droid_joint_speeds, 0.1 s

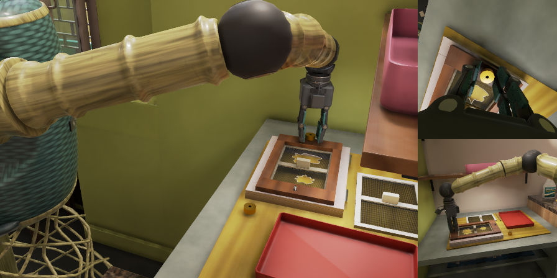R joints 108 12 66 81 111 74 -18, 814 96 69, 0 0 -100, 98 -18 0, 36. Torso joints 533. Camera 456 -902 564, 7 89 -45, 100 -7 0

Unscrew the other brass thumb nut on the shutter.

[0.12, -0.06, -0.20, -0.02, 0.19, -0.13, 1.89, 0.68, 0.000]
